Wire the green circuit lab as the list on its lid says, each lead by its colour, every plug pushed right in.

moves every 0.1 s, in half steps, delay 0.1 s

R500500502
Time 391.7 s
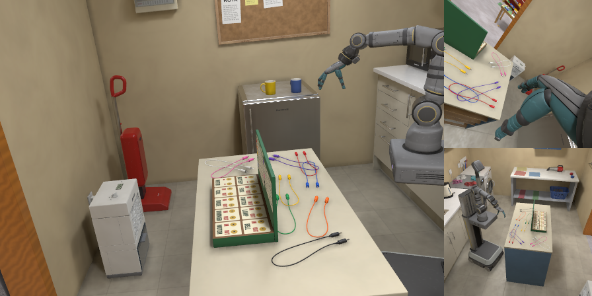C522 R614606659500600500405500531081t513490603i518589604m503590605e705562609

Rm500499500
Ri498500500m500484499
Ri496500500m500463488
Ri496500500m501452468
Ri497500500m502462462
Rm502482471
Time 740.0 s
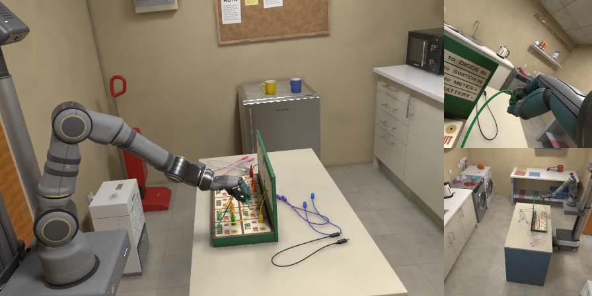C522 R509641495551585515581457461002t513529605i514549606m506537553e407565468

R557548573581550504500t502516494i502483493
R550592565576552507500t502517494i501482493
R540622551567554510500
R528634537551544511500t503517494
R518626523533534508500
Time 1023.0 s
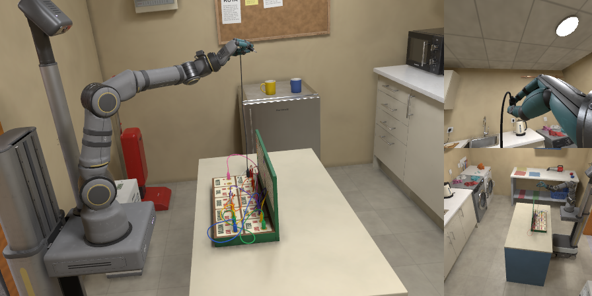C522 R522545577584516551545428448003t513528604i513549606m505538553e413563513

B504571499
B504567499
B503562500
B503556500
B503550500
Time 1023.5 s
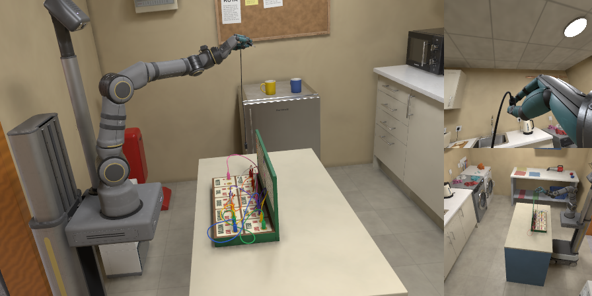C522 R524545612584516551545428448003t513528604i513549606m505538553e414562548

B502543500
B501535500
B501526500
B501517500
B501508500
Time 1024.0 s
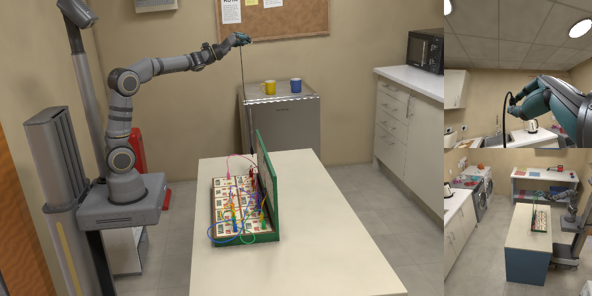C522 R524545633584516551545428448003t513528604i513549606m505538553e414562569

hold
hold
hold
hold
hold
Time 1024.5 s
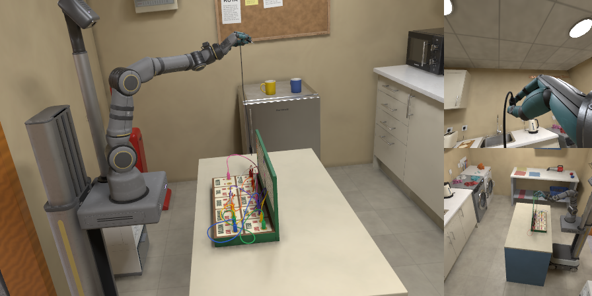C522 R524545634584516551545428448003t513528604i513549606m505538553e415562571

hold
hold
hold
hold
R493512505502502502500
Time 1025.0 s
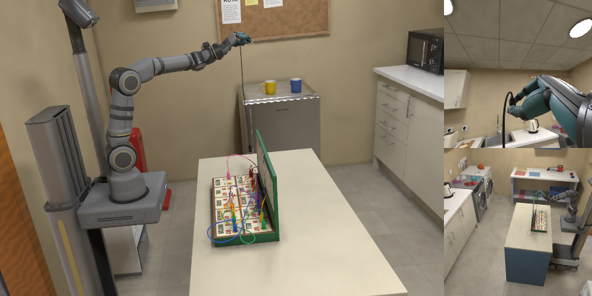C522 R524545634584516551545428448003t513528604i513549606m505538553e415563571

R483530515503504505500
R465562537507508509500
R448592552508514512500
R434616566511518518500
R425630572515524521500t502510497
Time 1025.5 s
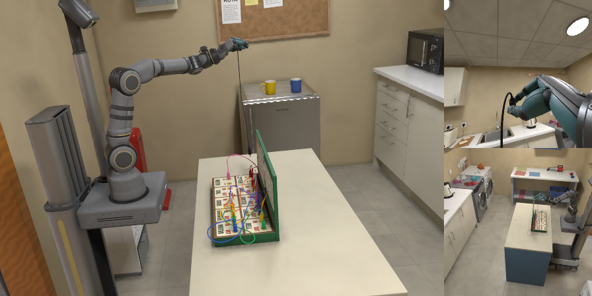C522 R521550638585517550546430445003t513528604i513549606m505538553e415563572

R422640562518526525500t502511496i502490496
R425648544520530528500t502513496i502488496
R433650511519532532500t502514495i502486495m500500499
R445648476521534532500t502515494i502485494
R459640444521534534500t502517493i503483493
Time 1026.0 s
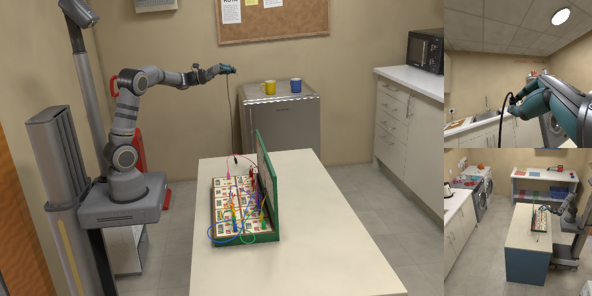C522 R506579649589527537545445429002t513529604i513549606m505538553e419566580

R469632422523536534500t502516494
R478624405522538536500
R483620400524538537500
R485618398524538537500
R485620396523538534500
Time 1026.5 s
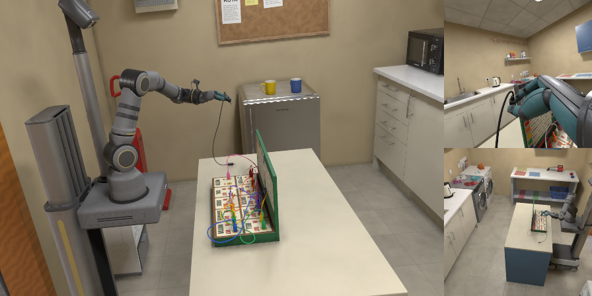C522 R499606636588542521537466413002t513529604i513549606m505538553e420566581

R485622396523536534500
R487624396521534532500
R487626396521532532500
R487630396519532530500
R487634396518530527500
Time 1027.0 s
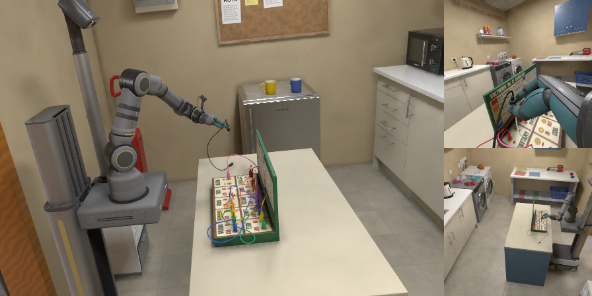C522 R496630616581559509520487403002t513529604i513549606m505538553e421566578

R487636400516526525500
R488630415513520520500
R489618433509516516500
R493588458
R496556479
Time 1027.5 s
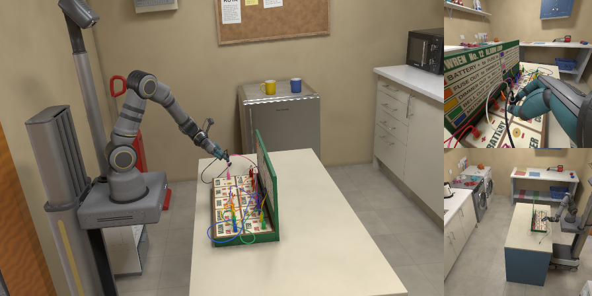C522 R494654599572569503506498400002t514529604i513549606m505538553e428568578

R499528492t501511496i502488496
Rt500507498i501492498
Rt500508498
Rm500500501
hold
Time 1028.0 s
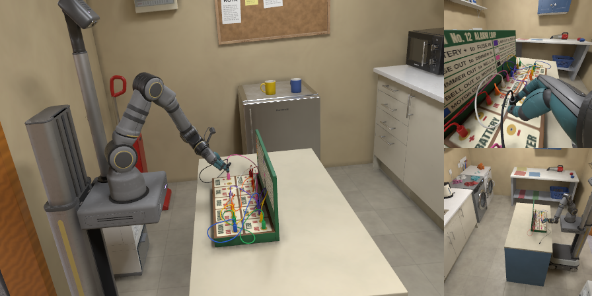C522 R493663596570571502503500400003t513529604i513549606m505538553e432571580

hold
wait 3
R501500496
hold
hold
hold
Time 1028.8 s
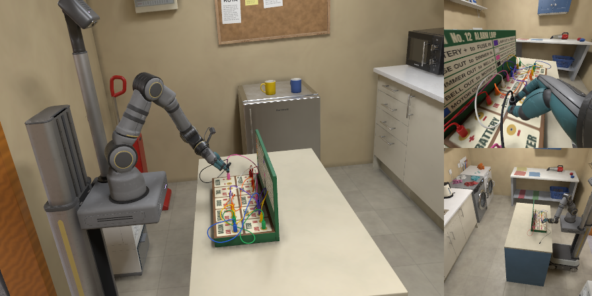C522 R493664595570571502503500400003t513529604i513550606m505538553e432571580

hold
R502510500496500499500
R502520502490498498500
R503530505486498498500
R503532505484498497500
R502524502
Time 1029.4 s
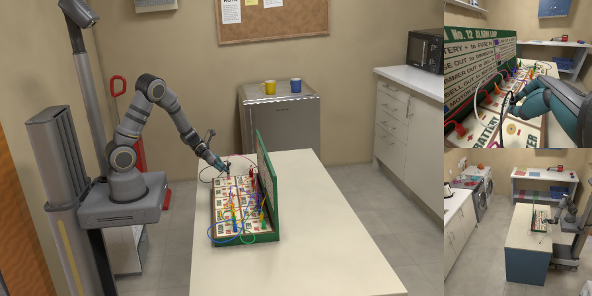C522 R493666596571571500504496400003t513529604i513550606m505538553e434573582

hold
hold
hold
hold
hold
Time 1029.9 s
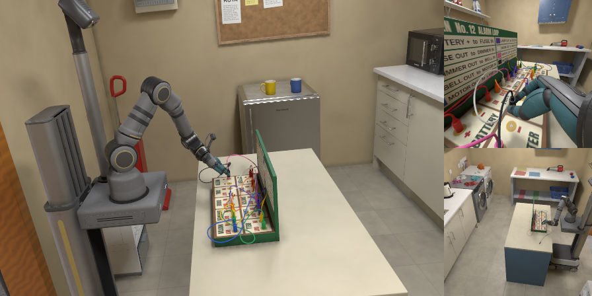C522 R493669596571570496504491400003t513529604i513550606m505538553e437576584

hold
R499508504502500500500
R500518512504500501500
R500526514506500501500
R500526514
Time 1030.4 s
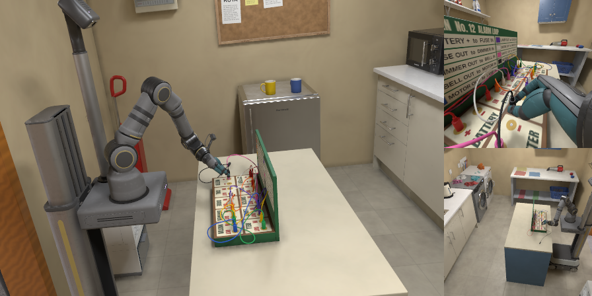C522 R493669596571570497504491400003t513529604i513550606m505538553e438577585

R499522508
R499516504
R500512500
R500510498
R500510498
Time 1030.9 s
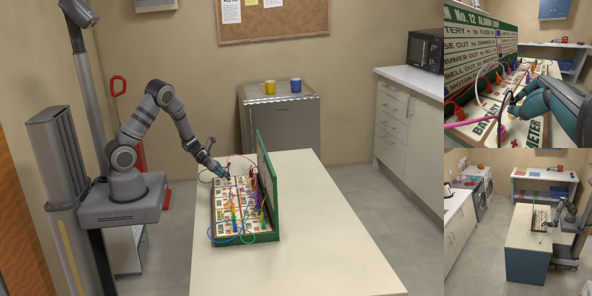C522 R493674599571570498504494400003t513529604i513550606m505538553e440579587

R500510498
hold
hold
hold
hold
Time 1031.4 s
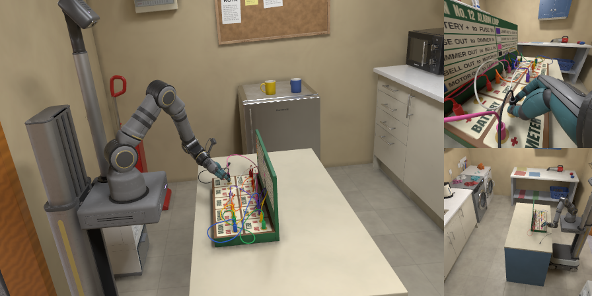C522 R493676599571570498504494400003t513529604i513550606m505538553e441580587

Rt501509497i502489497
Rt501511496i502487495
R502502498t501513495i502486494m500500499
R502504498
Rt500509497i501492497
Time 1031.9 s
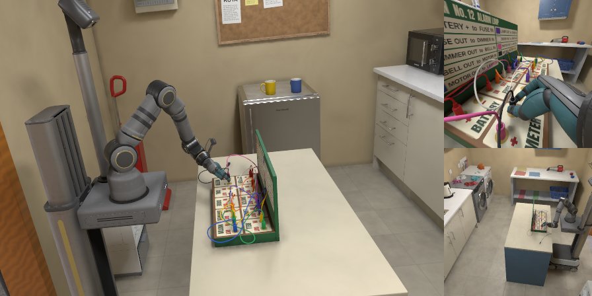C522 R493676599571570498504494400002t513529604i513549606m505538553e441580587

Ri501491497
Rt500511497i502489497
Rt500512496i502487496
Rt501514495i503485495
Rt501515494i503483493
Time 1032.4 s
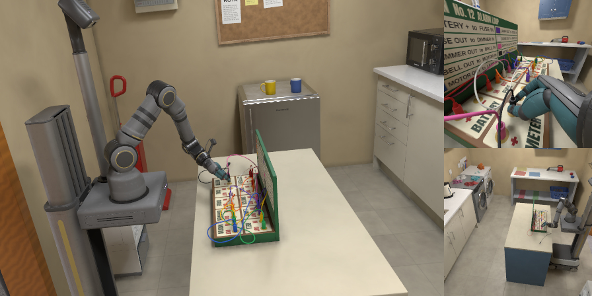C522 R493676599571570498504494400002t514529604i513550606m505538553e441581588

Rt501516494i503482493
hold
hold
R500504498
R500506498
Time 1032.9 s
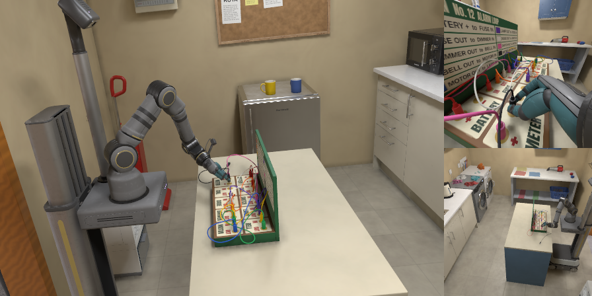C522 R493676599571570498504494400002t514529604i513549606m505538552e441581588

R500510498
R500512498
R502516500
R502518500
R502518500
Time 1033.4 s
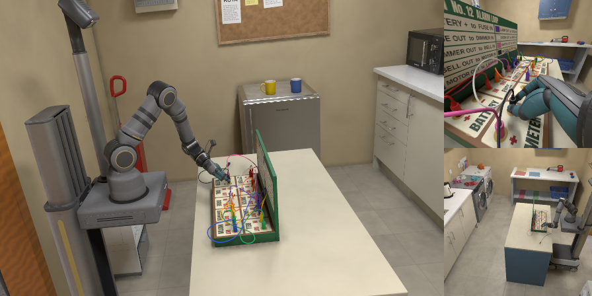C522 R493677599571570498504494400002t515530604i513549606m505538552e441581588

R500520500
R502522500t498515494
R502522500
R502520500
R502516500
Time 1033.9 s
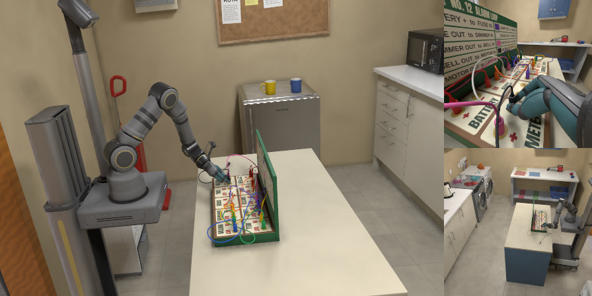C522 R493680599571570498504493400001t517530604i514549606m505538552e443583589

hold
hold
Rt497515495
hold
hold
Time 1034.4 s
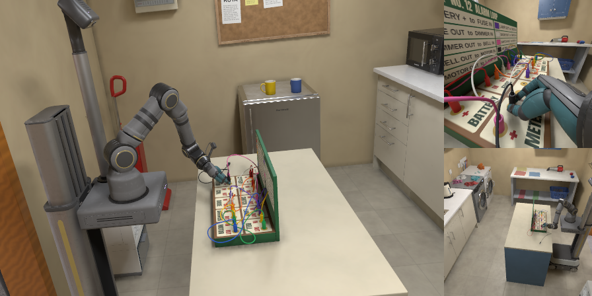C522 R493680599572570498504493400001t515530604i514549606m505538552e443584590

hold
hold
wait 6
Rt496514494i503481492
hold
hold
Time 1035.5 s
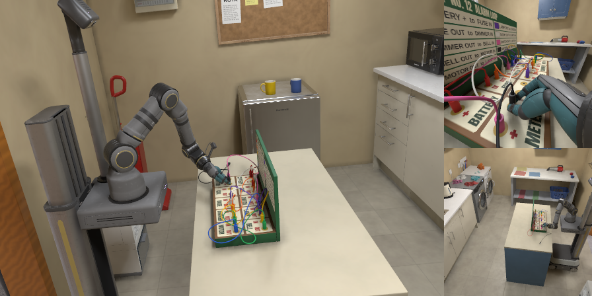C522 R493680599572570498503493400001t515531604i514550606m505538552e443584589

Rt495512495
hold
hold
hold
hold
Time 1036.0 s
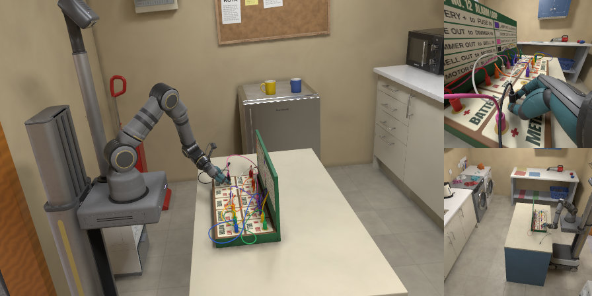C522 R493680599572570498504493400000t515532603i517551607m505538552e443584589

Rt496510497
hold
R502510502
hold
hold
hold
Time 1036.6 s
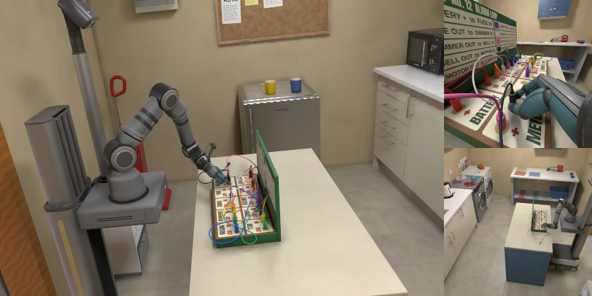C522 R493680599572570498503493400000t515533603i517552607m505538552e443584589

hold
hold
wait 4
Rt497508497i500478491
hold
hold
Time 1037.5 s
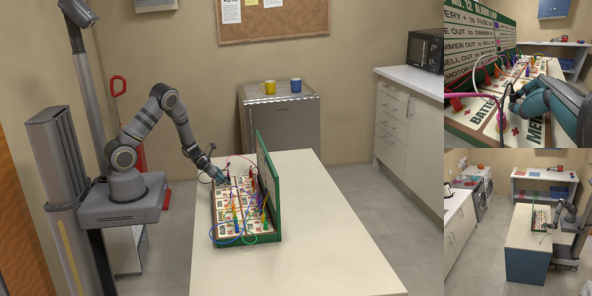C522 R493680598572570498503493400000t515534603i516552607m505538552e443584589

Rt500511496
hold
hold
hold
hold
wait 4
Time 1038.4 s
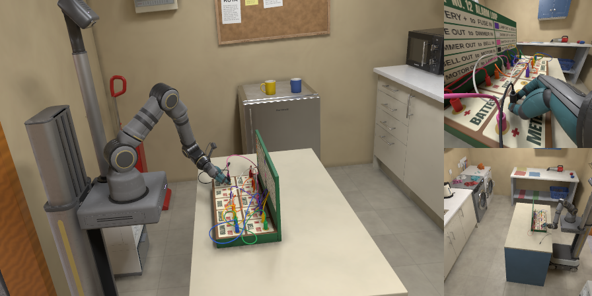C522 R493680598572570498504493400000t515533603i514552607m505538552e443584590

hold
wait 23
R498504500t500510496i502481493
R496500499500500500500t500504499i501492498
R496498497t500499500i500501500
R498494500500500502500
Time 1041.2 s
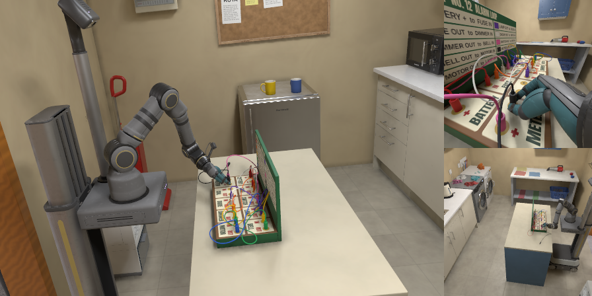C522 R493680598572570498504493400001t515532603i514552607m505538552e443583589

R502488498502500514500t500499500i500502500
R504478499503500529500t500498500i500502500
R509468497505500543500t500496500i500504499
R511460496505500556500t499493501i499504499m500499504
R511456496504498562500t498494501i498502499m500500505
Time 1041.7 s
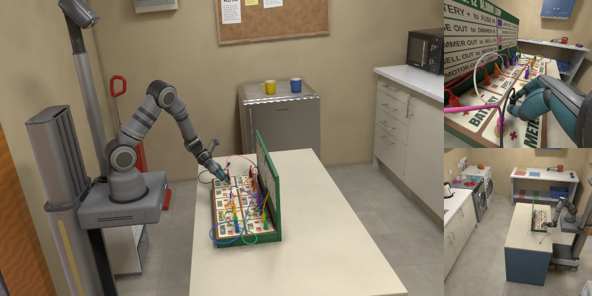C522 R493677598561580498504495400006t515528604i514556606m505538553e441580586

R513456498505498564500m500500505
R511460498504498560500i499499499m500500505
R511466498503498551500t499499500m500500503
R506478499502498535500i500499500
Rm500500502
